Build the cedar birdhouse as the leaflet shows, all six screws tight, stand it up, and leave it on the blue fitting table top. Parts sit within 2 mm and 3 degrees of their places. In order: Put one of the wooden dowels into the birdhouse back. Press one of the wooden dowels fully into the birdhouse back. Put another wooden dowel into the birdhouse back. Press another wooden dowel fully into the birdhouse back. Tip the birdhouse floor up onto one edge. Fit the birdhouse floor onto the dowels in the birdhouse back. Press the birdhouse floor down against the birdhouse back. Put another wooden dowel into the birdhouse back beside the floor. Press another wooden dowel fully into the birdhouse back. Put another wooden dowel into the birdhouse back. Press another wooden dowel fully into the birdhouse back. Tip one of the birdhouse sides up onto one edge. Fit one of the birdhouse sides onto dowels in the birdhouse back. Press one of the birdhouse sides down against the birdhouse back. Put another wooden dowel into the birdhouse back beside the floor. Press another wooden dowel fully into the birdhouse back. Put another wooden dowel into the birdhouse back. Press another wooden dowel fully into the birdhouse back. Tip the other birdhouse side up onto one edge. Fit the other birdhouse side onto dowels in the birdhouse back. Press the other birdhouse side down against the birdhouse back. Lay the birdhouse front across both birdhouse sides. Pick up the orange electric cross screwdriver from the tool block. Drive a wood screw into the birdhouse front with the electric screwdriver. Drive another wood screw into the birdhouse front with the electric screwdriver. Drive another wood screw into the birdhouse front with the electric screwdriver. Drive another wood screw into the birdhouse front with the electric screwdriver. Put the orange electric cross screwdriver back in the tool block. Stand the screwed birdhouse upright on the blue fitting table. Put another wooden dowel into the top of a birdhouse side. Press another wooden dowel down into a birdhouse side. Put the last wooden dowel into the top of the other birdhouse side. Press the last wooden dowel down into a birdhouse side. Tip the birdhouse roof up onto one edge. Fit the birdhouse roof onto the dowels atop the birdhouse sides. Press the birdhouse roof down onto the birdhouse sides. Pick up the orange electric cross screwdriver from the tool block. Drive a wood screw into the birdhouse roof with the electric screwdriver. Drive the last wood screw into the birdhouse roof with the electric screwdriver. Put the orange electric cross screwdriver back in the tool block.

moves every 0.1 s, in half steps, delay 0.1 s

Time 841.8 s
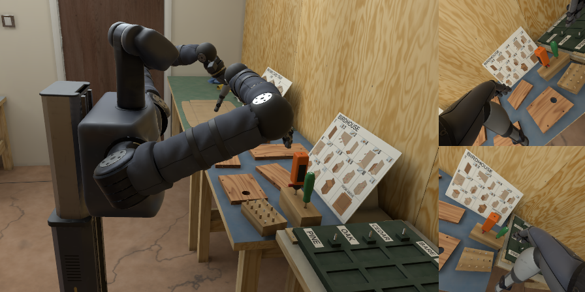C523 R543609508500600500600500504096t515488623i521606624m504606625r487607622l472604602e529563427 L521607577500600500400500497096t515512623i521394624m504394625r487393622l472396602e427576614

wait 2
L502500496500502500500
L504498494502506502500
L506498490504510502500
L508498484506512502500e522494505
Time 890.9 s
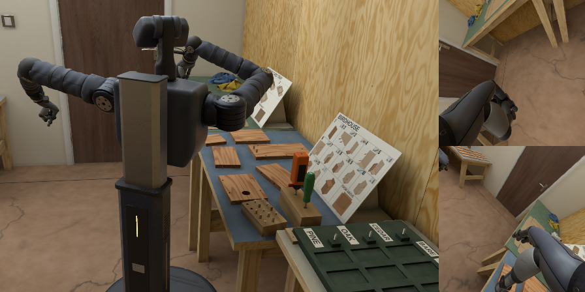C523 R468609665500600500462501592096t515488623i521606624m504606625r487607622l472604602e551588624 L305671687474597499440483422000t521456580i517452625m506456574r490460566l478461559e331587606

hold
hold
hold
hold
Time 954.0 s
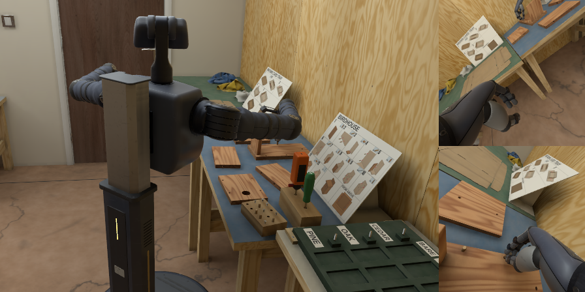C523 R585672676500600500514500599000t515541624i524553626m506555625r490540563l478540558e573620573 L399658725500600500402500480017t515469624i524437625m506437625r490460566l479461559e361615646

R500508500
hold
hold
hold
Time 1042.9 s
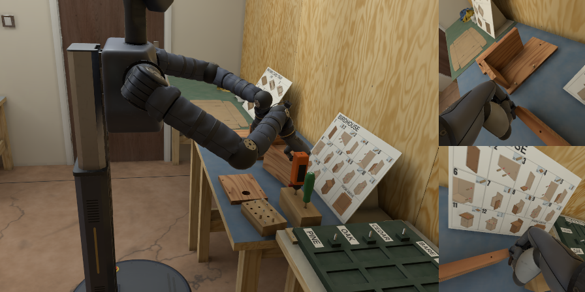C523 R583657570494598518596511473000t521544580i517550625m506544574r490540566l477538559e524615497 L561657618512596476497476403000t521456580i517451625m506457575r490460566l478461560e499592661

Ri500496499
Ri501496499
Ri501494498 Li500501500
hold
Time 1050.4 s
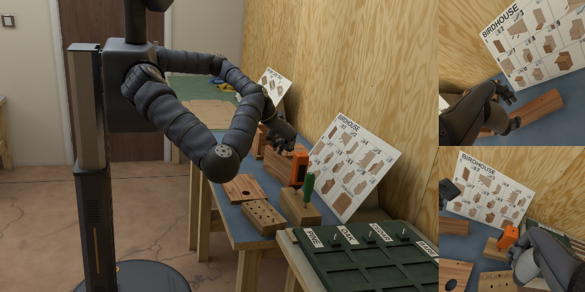C523 R559626529499599515600502494000t521544580i518546624m506544574r490540566l477538559e507602451 L573650596500600500410500457031t515476624i524430625m506430625r490460566l479461560e507582652

hold
L500500500
hold
hold
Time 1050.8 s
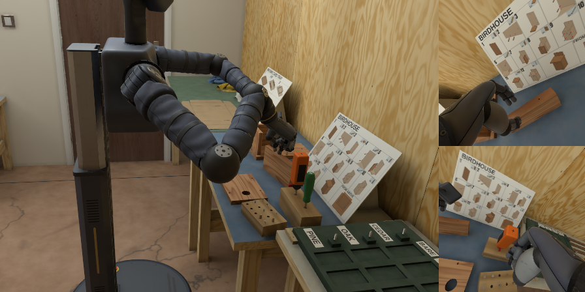C523 R559626529499599514600502494000t521544580i518546624m506544574r490540566l477538559e507602451 L573650595500600500408500460032t515477624i524430626m506430626r490460566l479461560e507581651

hold
hold
L500512500
L500524500
L500536500
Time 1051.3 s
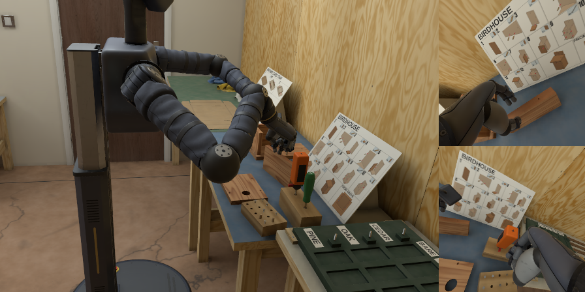C523 R559626529499599514600502494000t521544580i518546624m506544574r490540566l477538559e507602451 L573652595500600500408500460032t515477624i524430626m506430626r490460566l479461560e507582651

L500540500
L500538500
L500528500
L500516500
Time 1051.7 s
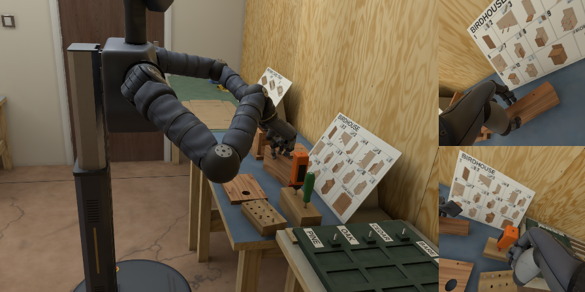C523 R559626529499599514600502494000t521544580i518546624m506544574r490540566l477538559e507602451 L573660595500600500408500460032t515477624i524430626m506430626r490460566l478461560e507587650

L500506500
hold
Lt500496501i500505500m500505500
Li500506500
Lt500495500i500506500m500506500
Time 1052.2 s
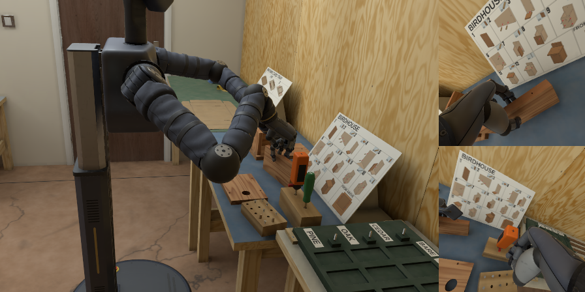C523 R559626529499599514600502494000t521544580i518546624m506544574r490540566l477538559e507602451 L573661595500600500408500460030t515476624i524431626m506431626r490460566l478461560e507588649

Lt500494500i500506500m500506500
Lt500494500i500506500m500506500
Lt500495500i500506500m500506500
Lt500499500m500506500
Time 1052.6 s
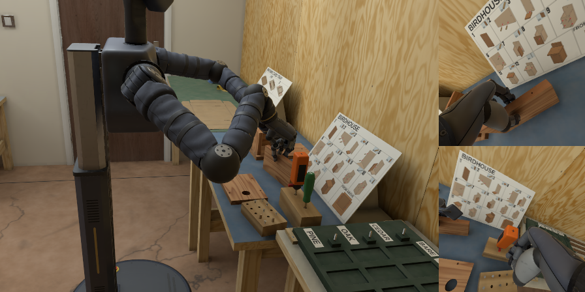C523 R559626529499599514600502494000t521544580i518546624m506544574r490540566l477538559e507602451 L573661595500600500408500460016t515470625i524439626m506438626r490460566l478461560e507588649

Lt501491497i499504498m500504498r500500499l500500499
Lt502482494i499507497m500506496r500500497l501500497
Lt503474491i498509496m499508495
L500496500t502477492i498510496r500500497l501499497
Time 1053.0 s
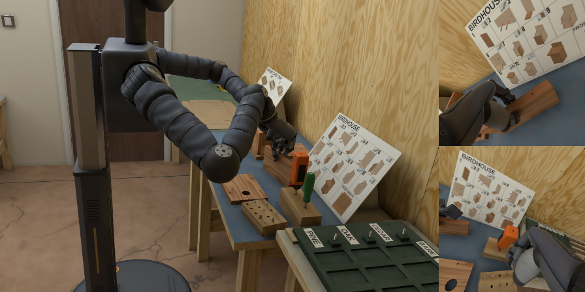C523 R559626529499599514600502494000t521544580i518546624m506544574r490540566l477538559e507602451 L573661595500600500408500460013t515469625i524440626m506440626r490460565l478461559e507588649

L500482500i498511496m499510495r500500497l501500497e502486502
L500464500i498512496e502474506
L500444500r500500497l500500498e500466512
L498430500e500464512
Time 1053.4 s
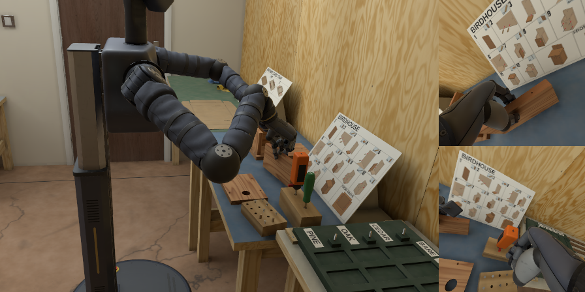C523 R559626529498599514600502494000t521544580i518546624m506544574r490540566l477538559e507602451 L573658595500600500408500460012t515468624i523440625m506440625r490460561l479461555e507586650

L500422500r500499497l500500498e498458514
L500422498e500458508
L500424500r500499498l500499498e500458506
L498428500e498464510
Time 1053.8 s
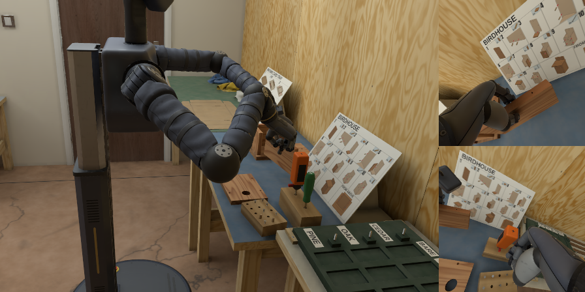C523 R559626529499599514600502494000t521544580i518546624m506544574r490540566l477538559e507602451 L573642595500600500408501460012t515468624i523440626m506440625r490459558l479460553e507577652

L500438500e498468504
L498454500r500499499l500499499e500474500
L500474500
hold
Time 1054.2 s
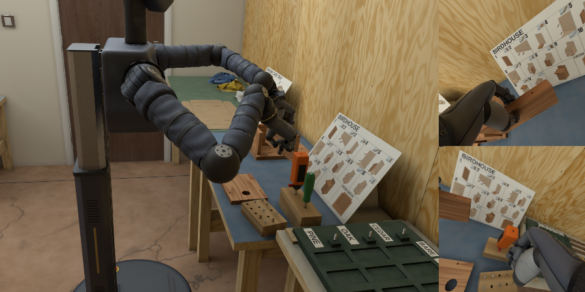C523 R559626529498599514600502494000t521544580i518546624m506544574r490540566l477538559e507602451 L573630595500600500408500460012t515468624i523440626m506440625r490459557l478459551e507571653

Lr499499499
hold
B501500501
B508500508
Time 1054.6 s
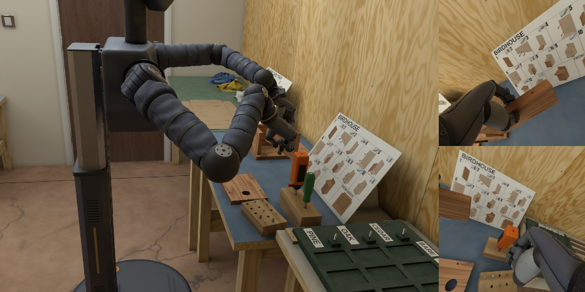C523 R559626529498599514600502494000t521544580i518546624m506544574r490540566l477538559e507601451 L573629595500600500408500460012t515468624i523440626m506440625r490457556l478459551e507570653

B522500521
L504502504 B538501536
R512506508 B549502547
B556503553
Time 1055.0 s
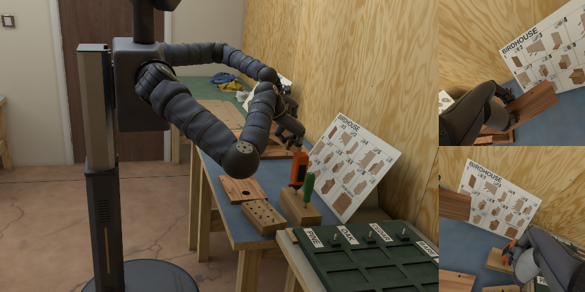C523 R570625541498599515600502502000t521544580i518546624m506544574r490540566l477538559e521601457 L580628607501600501412501453012t515468624i523440626m506440625r489457556l478459551e510570659

L502502506 B557503553
R496496500500498500500 B553502549
B544502540
B531501529
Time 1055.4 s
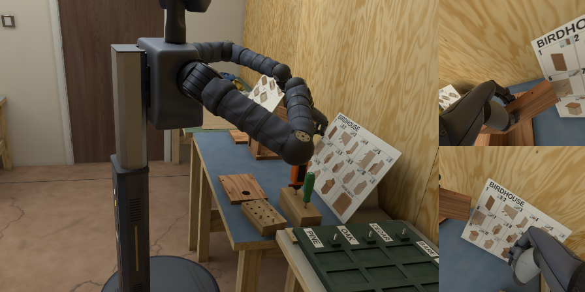C523 R595626571495599514598503517000t521544580i518546624m506544574r490540566l477538559e558601480 L594629638500600500420500441012t515468624i523440626m506440625r489457556l478459551e515570678

B515500514
R492496494 L496494492
hold
hold
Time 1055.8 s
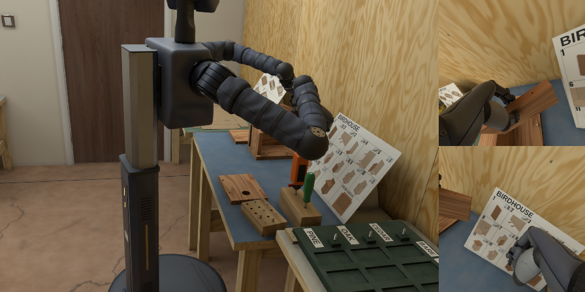C523 R600626578494599513598503521000t521544580i518546624m506544574r490540566l477538559e570601489 L597629645500600500422500438012t515468624i523440626m506440625r489457556l478459551e517570684

R502502500500502500500
hold
hold
hold
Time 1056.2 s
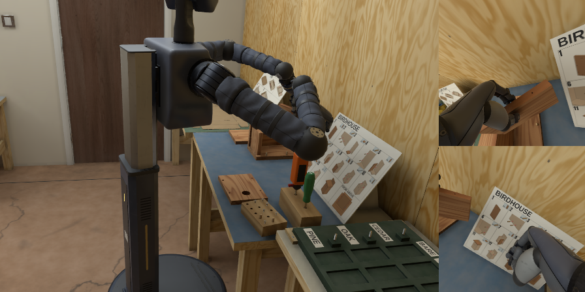C523 R600626578494599514598503520000t521544580i518546624m506544574r490540566l477538559e570601488 L597629645500600500422500438012t515468624i523440626m506440625r489457556l478459551e517570683

R496496498
hold
hold
L498500502500508500500
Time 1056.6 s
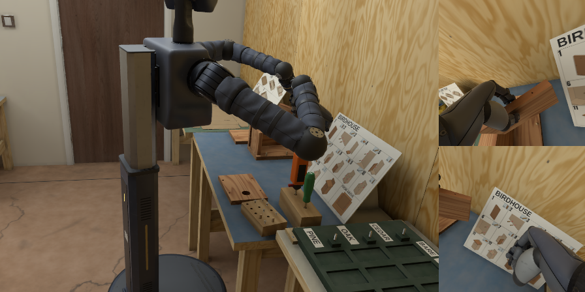C523 R600626577495599514598503520000t521544580i518546624m506544574r490540566l477538559e570601488 L597629644500600500422500438012t515468624i523440626m506440625r489457556l478459551e517570684

L494498500500518500500
L490498498500528500500
L488498500500534500500t501478492m500510496
L488498500500538500500
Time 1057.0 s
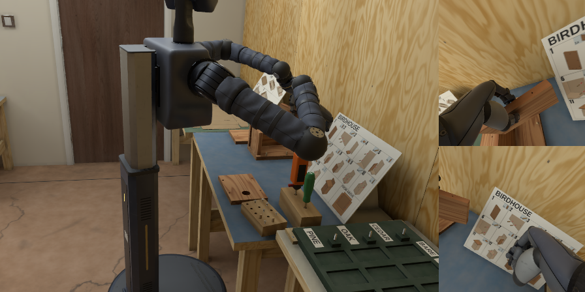C523 R600626578495599514598503520000t521544580i518546624m506544574r490540566l477538559e570601488 L595629644500600501413500450012t515468624i523440626m506440625r489457556l478459551e515570686

L490498500500540500500
L490500500498540500500e473498525
Re500500500 L488500500498540500500e473496523
L488498502500540500500
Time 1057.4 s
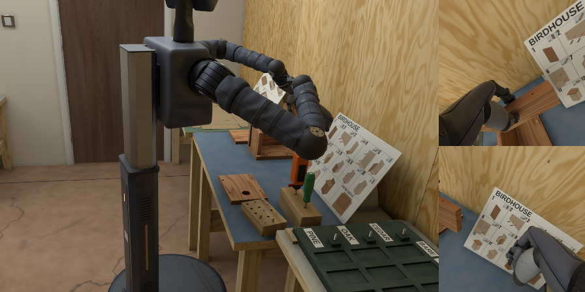C523 R600626578494599514598503520000t521544580i518546624m506544574r490540566l477538559e570601488 L593629644500600500403500477012t514468624i523441626m507440626r489457556l478459551e509570692

L488498500500538500500
L490496500500538500500
L488500500500540500500
L488498500498540500500
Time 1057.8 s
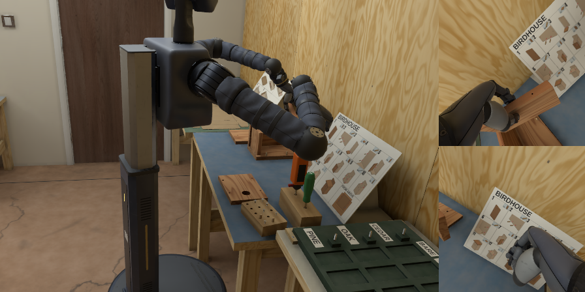C523 R600626578495599514598503520000t521544580i518546624m506544574r490540566l477538559e570601488 L591629644500600501400500506012t514468624i523441626m507440626r489457556l478459551e504571696

L488498500498538500500
Re500500500 L488500500500538500500e486498510
L488500500500540500500
L490498500500540500500
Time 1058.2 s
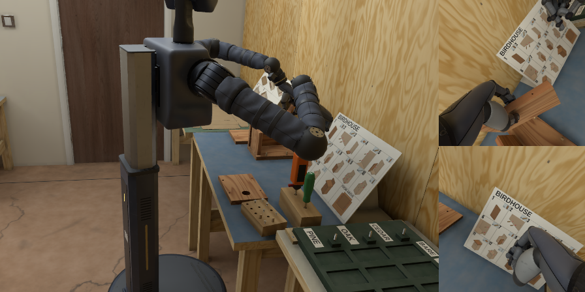C523 R600626578495599514598503520000t521544580i518546624m506544574r490540566l477538559e570601488 L588629644500600500406500534012t514468624i523441626m507440626r489457556l478459551e501571698

L488498500500540500500
L488498500500540500500
L488500500500540500500
L488504500500540500500t503478492i499511496m499511495
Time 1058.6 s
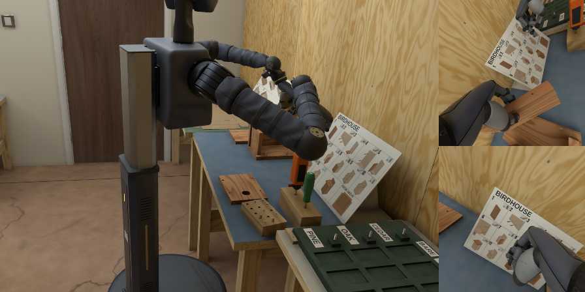C523 R600626578495599514598503520000t521544580i518546624m506544574r490540566l477538559e570601488 L586629644500600500420500560012t514468624i523441626m507440626r489457556l478459551e499573699

L488512500500540500500
L490524500500540500500
L490536500500540500500
L488546500500538500500
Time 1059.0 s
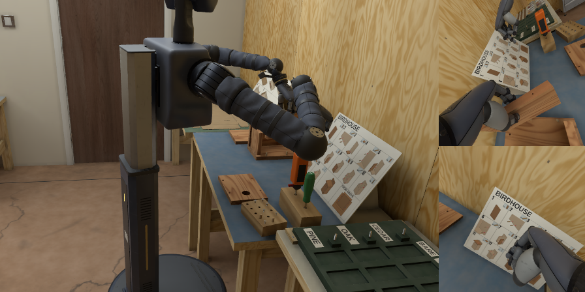C523 R600626578495599514598503520000t521544580i518546624m506544574r490540566l477538559e570601488 L584632644500600500441500580012t514468624i524441626m507440626r489457556l478459551e500579699

L488552500500538500500e514528486
L488554498500540502500
L488550498500538500500
L490542500500530500500
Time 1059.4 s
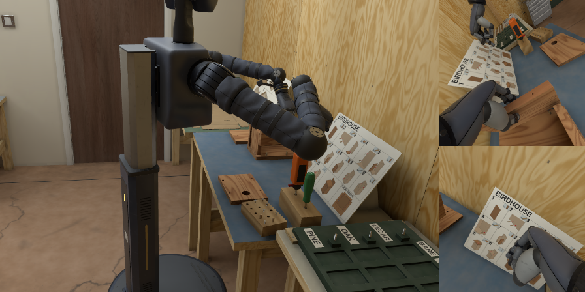C523 R600626578495599514598503520000t521544580i518546624m506544574r490540566l477538559e570601488 L581643644500600500466500594012t514468624i524441626m507440626r489457556l478459551e503585696

L494530500500522500500
L496516500500512500500
L498504500
hold
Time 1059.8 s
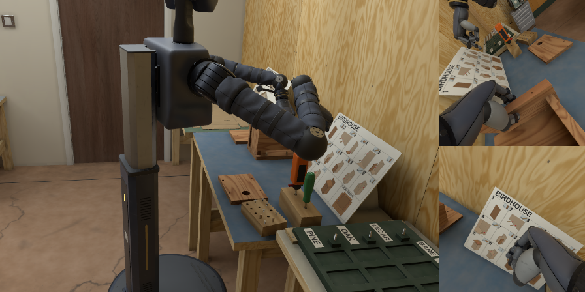C523 R600626578495599514598503520000t521544580i518546624m506544574r490540566l477538559e570601488 L580649643500600500479500598012t515468624i524441626m507440625r489457556l478459551e505590693

hold
L500498502500502500500
hold
hold
hold
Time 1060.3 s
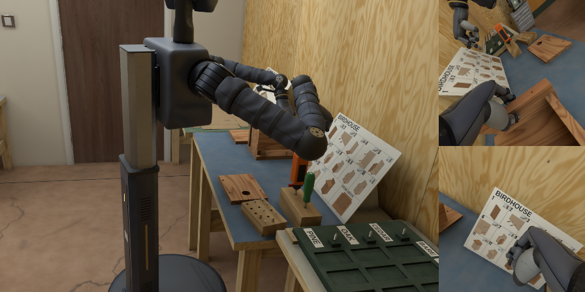C523 R600626578495599514598503520000t521544580i518546624m506544574r490540566l477538559e570601488 L580649644500600500479500598012t516468624i524440626m507440625r489457556l478459551e505590693

L500506498502500498500
L500512500
L500514500500502498500
L500512500500502498500
L500512500
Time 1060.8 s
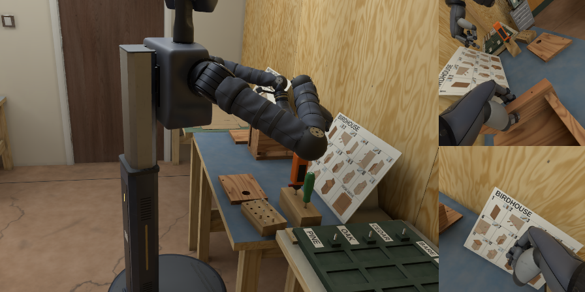C523 R600626578495599514598503520000t521544580i518546624m506544574r490540566l477538559e570601488 L580651644501600500480500598012t516468624i524440626m507440625r489457556l478459551e505591693

L500512500
L500510500
L498510502
hold
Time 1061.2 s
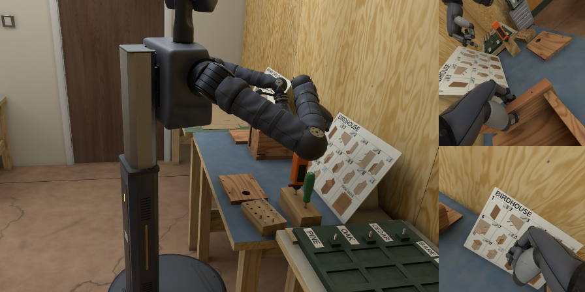C523 R600626578495599514598503520000t521544580i518546624m506544574r490540566l477538559e570601488 L581653643502600501480500598012t516468624i524440626m507440625r489457556l478459551e505592692

L500510502
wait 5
L502500500500500500500
hold
hold
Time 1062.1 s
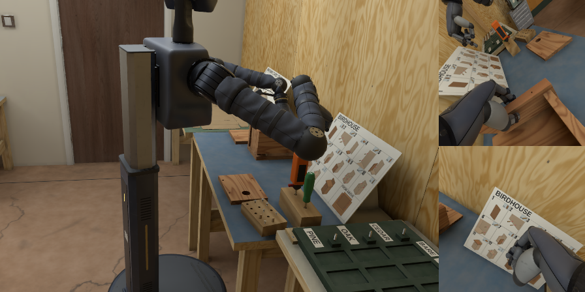C523 R600626578495599514598503520000t521544580i518546624m506544574r490540566l477538559e570601488 L581653643502600501480500598012t516468624i524441626m507440625r489457556l478459551e505593692

hold
L500500500
hold
hold
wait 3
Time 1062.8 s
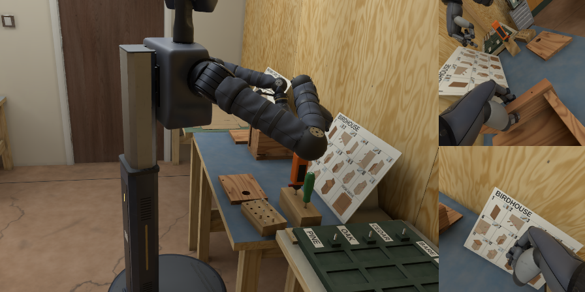C523 R600626578495599514598503520000t521544580i518546624m506544574r490540566l477538559e570601488 L581653643502600500480500598012t516468624i524441626m507440625r489457556l478459551e505593692

hold
hold
R488500520500502498500 L500504502t502482494i498509496m499508496
R475500543498504496500 L498508502t501493498i499504499m500503499
R462500569496504494500 Lt500501500i500499500m500499500
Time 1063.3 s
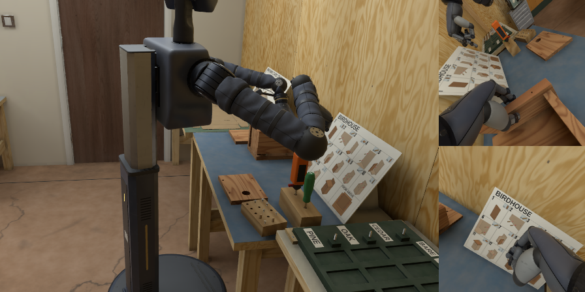C523 R599626579495599514598502520000t521544580i518546624m506544574r490540566l477538559e571602490 L581653643502600500480500598012t516468624i524441625m507440625r489457556l478459551e505593692

R454500585496506492500 L498504502t500502500i500498500m500498500
R450500593496508492500 L500496502t500503500i500497500m500497500
R448500593496508492500 L500482504t500504500i500496500m500496500
R446500593498508492500e515506622 L502466510t500506500i500491500m500492500r500502503l500501501
